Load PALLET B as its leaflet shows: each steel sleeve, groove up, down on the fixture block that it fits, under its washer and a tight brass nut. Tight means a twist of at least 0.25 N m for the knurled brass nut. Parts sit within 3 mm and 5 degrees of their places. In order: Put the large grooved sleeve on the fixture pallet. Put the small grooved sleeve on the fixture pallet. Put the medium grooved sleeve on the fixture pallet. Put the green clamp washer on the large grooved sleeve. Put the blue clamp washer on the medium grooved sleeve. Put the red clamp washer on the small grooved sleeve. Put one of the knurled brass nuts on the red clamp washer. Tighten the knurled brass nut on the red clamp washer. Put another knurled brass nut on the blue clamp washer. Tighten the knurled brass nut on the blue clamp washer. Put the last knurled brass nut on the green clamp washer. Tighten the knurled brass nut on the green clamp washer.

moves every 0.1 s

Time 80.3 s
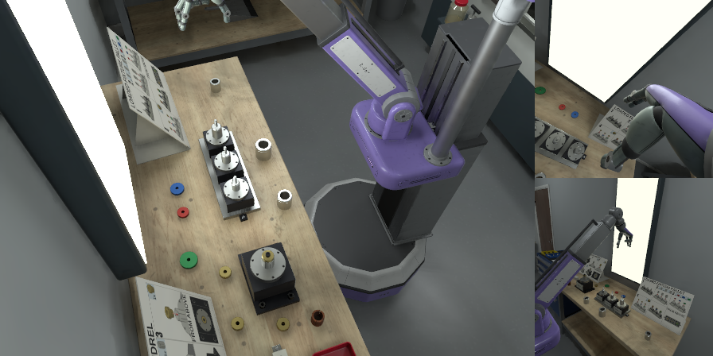C555 R460670488500600500404500474093t515490622i524603619m506605623r491532578l481532571e503638500

R501475500e500476500
R501477501e500478500
R501477501e500478500
R501478501e500479500
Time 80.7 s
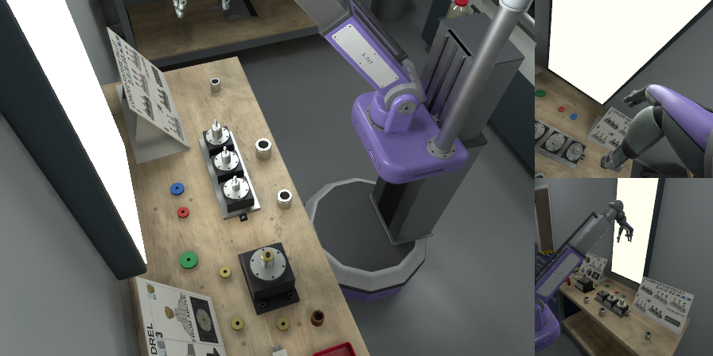C555 R460661488500600500404500474093t515490622i524603619m506605623r491532578l481532571e503629500

R500479501e500480499
R500487501e499487500
R500486501e500486500
R501481501e501481500
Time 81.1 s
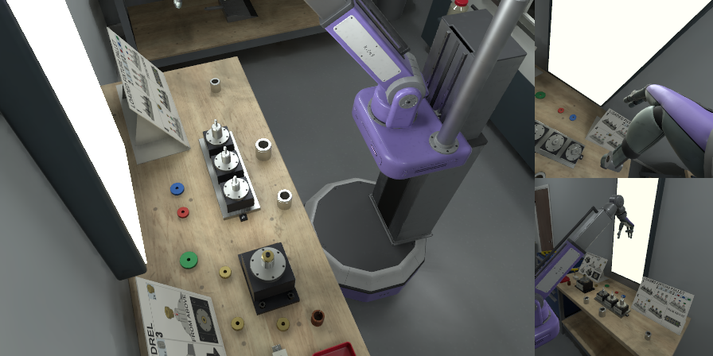C555 R460655488500600500404500474093t515490622i524603619m506605623r491532578l481532571e503623500

R501477501e500477499
R501481501e501481500
R501486500e501486500
R500491500
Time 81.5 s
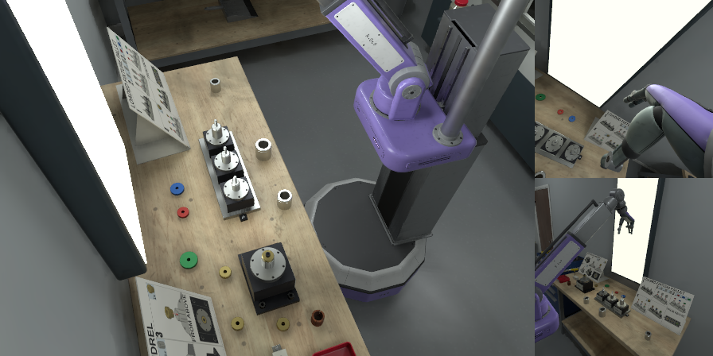C555 R460648488500600500404500474093t515490622i524603619m506605623r491532578l481532571e503616500

hold
hold
R501499501
hold
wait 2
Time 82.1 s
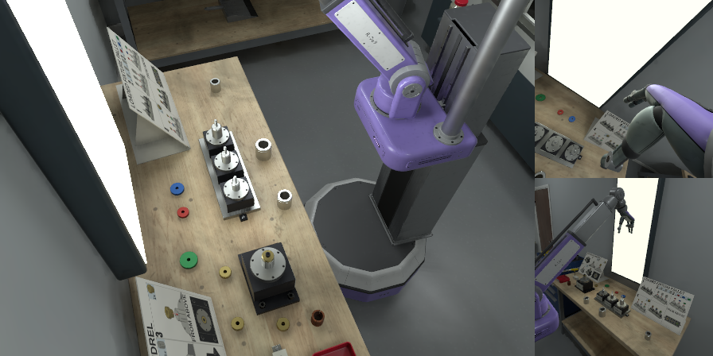C555 R460647488500600500404500474093t515490622i524603619m506605623r491532578l481532571e503615500

B499505500
B496514500
B493526500
B491538500
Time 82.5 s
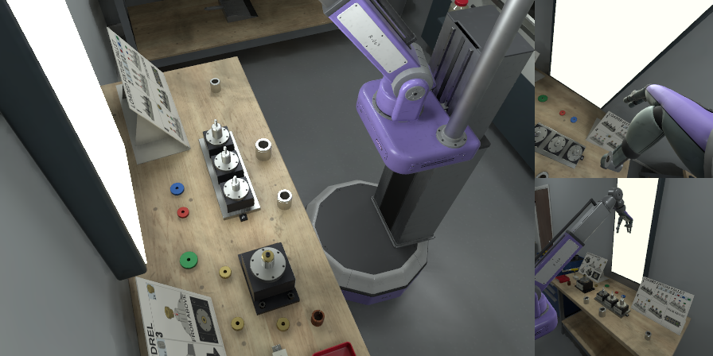C555 R463647484501600500404500473093t515490622i524603619m506605623r491532578l481532571e506615495

B489547500
B487553500
B485558499
B485561499
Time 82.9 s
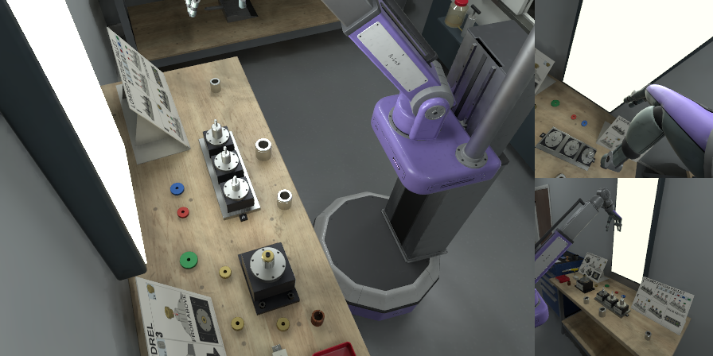C555 R474647464501600500404500474093t515490622i524603619m506605623r491532578l481532571e517615475

B485558500
B486554500
B488549500
B491539500
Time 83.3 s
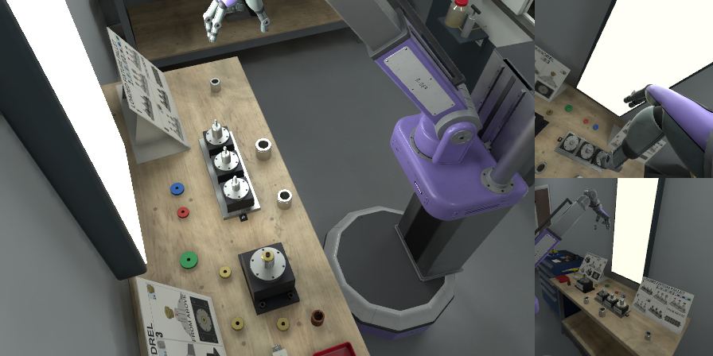C555 R486647443500600500404500474093t515490622i524603619m506605623r491532578l481532571e528615455

B493529500
B495517500
hold
hold
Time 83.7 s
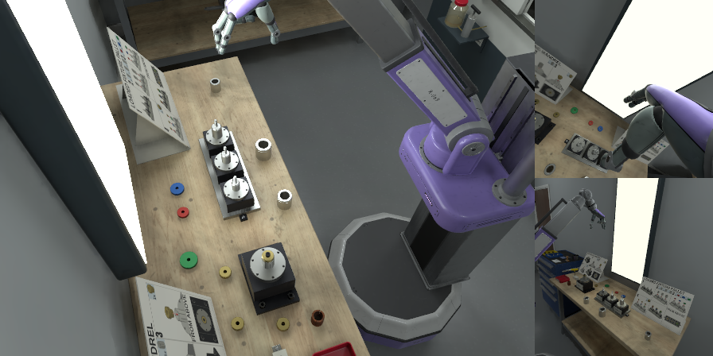C555 R490647436500600500404500474093t515490622i524603619m506605623r491532578l481532571e533615448

hold
hold
hold
hold
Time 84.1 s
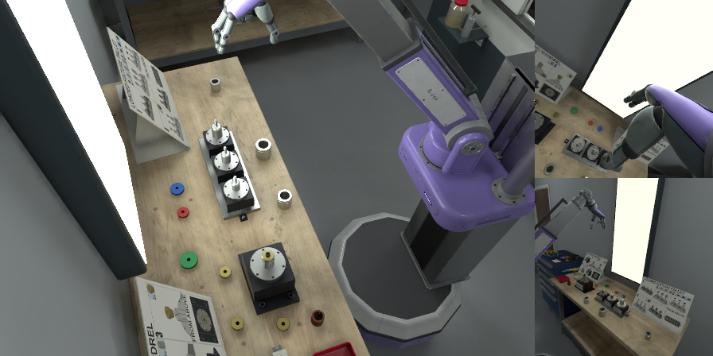C555 R490647436500600500404500474093t515490622i524603619m506605623r491532578l481532571e533615448

hold
R501503503t500503500i500498501m500497500
R501509506t500507500i500495502m500493500
R502522511500499500500t500510500i500492503m500490500
R502534515t500511500i500490503m500489500
